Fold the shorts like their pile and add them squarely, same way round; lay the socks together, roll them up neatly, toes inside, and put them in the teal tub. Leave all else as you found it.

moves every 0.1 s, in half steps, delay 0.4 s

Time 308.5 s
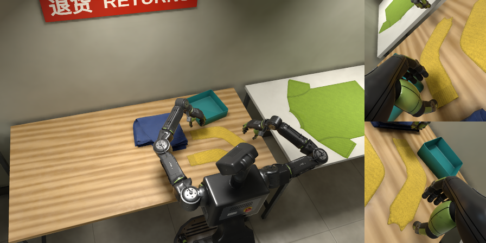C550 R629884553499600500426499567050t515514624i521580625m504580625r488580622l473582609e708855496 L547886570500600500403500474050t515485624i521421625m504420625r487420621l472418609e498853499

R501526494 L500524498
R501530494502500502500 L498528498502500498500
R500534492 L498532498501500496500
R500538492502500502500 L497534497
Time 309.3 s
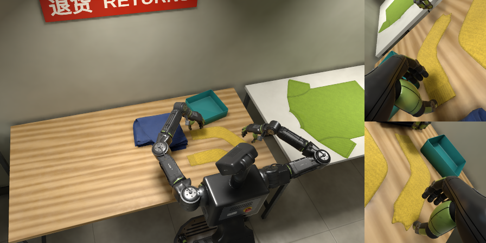C550 R629893552498600502426497567050t515514624i521580625m504580625r487580622l473582609e710853493 L547894570503600500403503474050t515485624i521421625m504420625r487420621l472418609e496858498

R499526494 L498526498502500498500
R499520494502500502500 L498518498502498498500
R499510496 L500510498
hold
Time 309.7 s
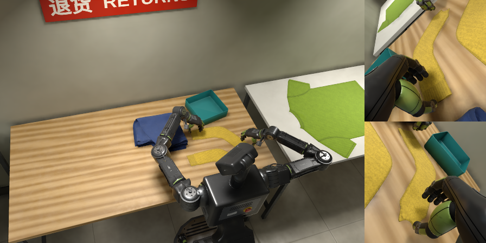C550 R629901551496600504426495567050t515514624i521580625m504580625r488580622l473582609e711851490 L547902570505600501403505474050t515485624i521421625m504420625r487420621l472418609e496863497

hold
hold
hold
hold
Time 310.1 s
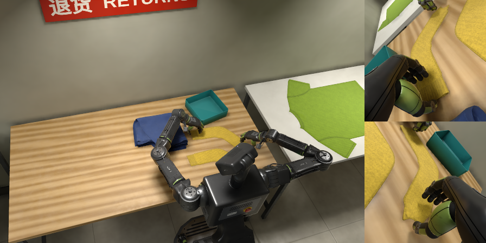C550 R629906551495600505426493567050t515514624i521580625m504580625r488580622l473582609e712850489 L547906570506600502404507474050t515485624i521421625m504420625r487420621l472418609e495866497

hold
R498498498
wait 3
R500502498 L497502497
R500508498 L497508497
R500516498 L500516498
R498520498 L500520498500502498500
R498520498 L500520498
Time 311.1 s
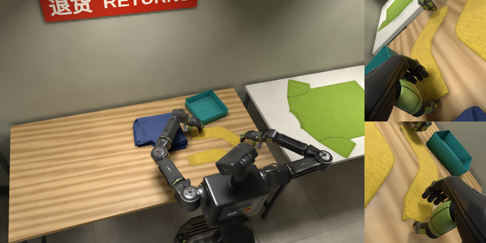C550 R629906551495600505426493567050t515514624i521580625m504580625r487580622l473582609e712850489 L547906570506600502404507474050t515485624i521421625m504420625r487420621l472418609e495866497

R500518498 L500516498
R499512496 L500512498502500500500
R497506497 L500508498
R498504498 L500504498
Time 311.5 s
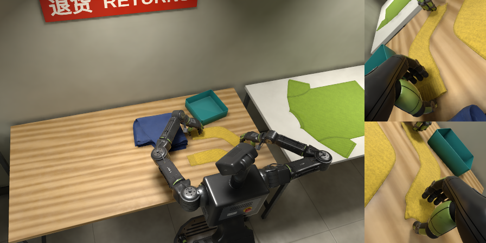C550 R629909551495600505426493567050t515514624i521580625m504580625r488580622l473582609e711851490 L547909570507600501404507474050t515485624i521421625m504420625r487420621l472418609e496868497

R500504498 L500504498
R500504498
hold
L500506498t500501500
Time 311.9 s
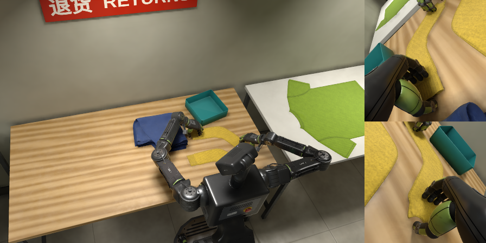C550 R629912551495600505426493567051t515514624i521580625m504580625r488580622l473582609e711852490 L547912570507600502404508474050t515485624i521421625m504420625r487420621l472418609e496870496

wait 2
L498504498
hold
Rt501500501
hold
